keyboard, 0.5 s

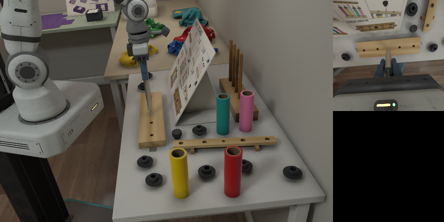R -116 436 954, 1 100 0, 6 0 -100, 20. Camera 623, -5 53 85, 100 9 0

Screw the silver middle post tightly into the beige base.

> f12 x6
